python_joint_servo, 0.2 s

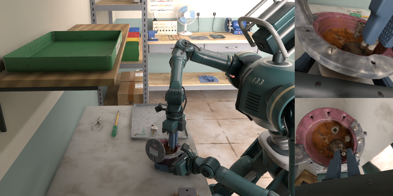R joints 109 5 -116 93 -70 66 114, 418 29 100, 0 0 -100, -58 -81 0, 13. L joints 1 26 -33 116 -151 28 -5, 449 35 24, 70 -65 -29, -68 -74 2, 99. Torso joints 352. Base. Camera 568 956 703, -4 -92 -39, -100 5 -1
right.servo_j([1.906, 0.094, -2.022, 1.618, -1.224, 1.157, 1.993])
right.gripper.move(0.013)
left.servo_j([0.012, 0.456, -0.570, 2.030, -2.641, 0.493, -0.091])
left.gripper.move(0.099)
torso.move(0.352)
base.move(0.000, 0.000, 0.000)

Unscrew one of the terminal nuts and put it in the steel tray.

right.servo_j([1.902, 0.095, -2.018, 1.619, -1.229, 1.161, 1.956])
left.servo_j([0.011, 0.455, -0.569, 2.031, -2.642, 0.493, -0.091])
left.gripper.move(0.089)
